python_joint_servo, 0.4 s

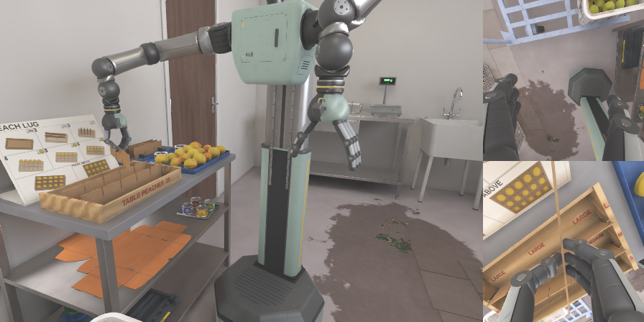R joints 65 68 -82 88 -80 -9 -56, 452 -484 153, -9 -4 -100, -96 27 7, 0, tips 0 -9 145, 23 6 146, 0 7 147, -23 7 146. L joints -44 131 16 120 -47 9 -125, 432 364 256, 0 0 -100, 0 -100 0, 126, tips 0 76 145, 23 -74 147, 0 -74 147, -23 -74 147. Torso joints 888. Base. Camera 1071 576 421, -79 -56 -27, -58 81 2
right.servo_j([1.136, 1.190, -1.423, 1.536, -1.400, -0.161, -0.971])
right.gripper.move(0.000)
right.move_thumb(0.000, -0.009, 0.145)
right.move_index(0.023, 0.006, 0.146)
right.move_middle(0.000, 0.007, 0.147)
right.move_ring(-0.023, 0.007, 0.146)
left.servo_j([-0.761, 2.282, 0.287, 2.100, -0.817, 0.152, -2.174])
left.gripper.move(0.126)
left.move_thumb(0.000, 0.076, 0.145)
left.move_index(0.023, -0.074, 0.147)
left.move_middle(0.000, -0.074, 0.147)
left.move_ring(-0.023, -0.074, 0.147)
torso.move(0.888)
base.move(0.000, 0.000, 0.000)

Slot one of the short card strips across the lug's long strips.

right.servo_j([1.409, 0.902, -1.773, 1.308, -1.335, -0.025, -1.108])
right.move_thumb(0.000, 0.009, 0.135)
right.move_index(0.023, -0.003, 0.142)
right.move_middle(0.000, -0.004, 0.142)
right.move_ring(-0.023, -0.002, 0.142)
left.servo_j([-0.760, 2.280, 0.286, 2.102, -0.817, 0.151, -2.174])
